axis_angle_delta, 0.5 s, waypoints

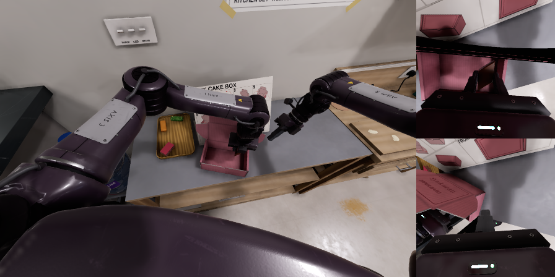R 548 -181 142, -22 45 -87, 38 -78 -50, 0. L 486 -52 96, 21 0 -98, 2 -100 0, 33. Base. Head 13 54. Camera 128 14 654, 56 13 -82, 22 -98 0

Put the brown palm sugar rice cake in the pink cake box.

right position: 0.0 0.0 0.0
left position: 0.0 0.0 -4.0; rotation: -0.15 0.91 0.39 1.3; gripper: 3.1
base: 0.0 0.0 0.0
